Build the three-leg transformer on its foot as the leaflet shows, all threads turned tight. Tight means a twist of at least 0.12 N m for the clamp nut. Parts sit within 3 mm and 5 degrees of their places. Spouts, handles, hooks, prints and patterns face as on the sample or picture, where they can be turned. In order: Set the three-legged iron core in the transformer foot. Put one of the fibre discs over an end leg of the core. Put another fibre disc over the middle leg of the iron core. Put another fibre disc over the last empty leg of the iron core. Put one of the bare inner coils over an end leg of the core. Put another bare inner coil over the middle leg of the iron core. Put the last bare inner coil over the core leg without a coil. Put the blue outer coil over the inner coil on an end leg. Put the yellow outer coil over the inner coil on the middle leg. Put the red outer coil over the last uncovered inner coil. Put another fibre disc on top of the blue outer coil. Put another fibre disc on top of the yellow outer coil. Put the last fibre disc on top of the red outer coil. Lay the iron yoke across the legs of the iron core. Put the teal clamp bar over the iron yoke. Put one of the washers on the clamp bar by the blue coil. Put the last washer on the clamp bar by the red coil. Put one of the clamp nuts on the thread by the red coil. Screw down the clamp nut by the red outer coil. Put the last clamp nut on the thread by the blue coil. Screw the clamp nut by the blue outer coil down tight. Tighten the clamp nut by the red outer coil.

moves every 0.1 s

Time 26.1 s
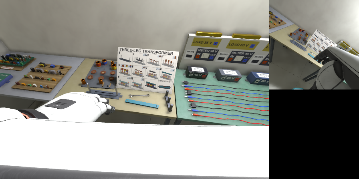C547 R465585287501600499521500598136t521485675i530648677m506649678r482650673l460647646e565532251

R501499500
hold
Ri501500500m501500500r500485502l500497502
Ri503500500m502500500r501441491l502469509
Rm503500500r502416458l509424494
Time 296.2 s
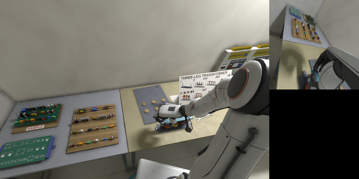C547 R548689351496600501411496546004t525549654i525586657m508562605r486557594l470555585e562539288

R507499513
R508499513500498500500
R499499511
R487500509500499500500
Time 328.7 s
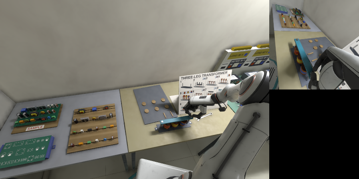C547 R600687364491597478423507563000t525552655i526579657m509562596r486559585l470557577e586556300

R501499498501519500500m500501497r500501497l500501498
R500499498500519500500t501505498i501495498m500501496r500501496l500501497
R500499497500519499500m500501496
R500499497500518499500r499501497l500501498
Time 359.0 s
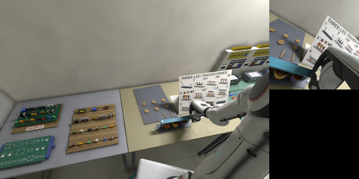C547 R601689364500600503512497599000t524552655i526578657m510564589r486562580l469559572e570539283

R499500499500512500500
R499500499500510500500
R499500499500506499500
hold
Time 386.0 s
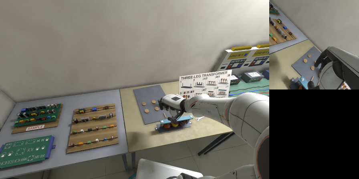C547 R548663354498600503456497590037t519527665i521607667m509562605r486557594l470556585e547530253

R500490500
Rt502499500
Rt503499500
hold
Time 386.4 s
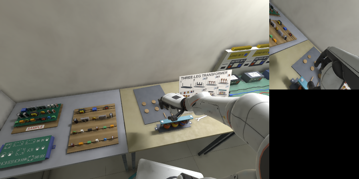C547 R548662353498600502456497590037t521526665i521607667m509562605r486557594l470556585e546530251

hold
hold
hold
hold
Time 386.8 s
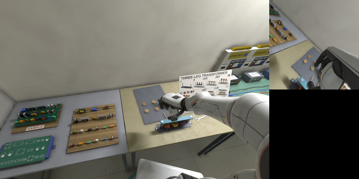C547 R548662353497600502456497590037t521526666i521607667m509562605r486557594l470556585e546530251

hold
hold
hold
hold
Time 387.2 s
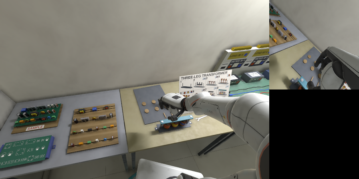C547 R548662354497600502456497590037t521526666i521607667m509562605r486557594l470556585e546530251

done
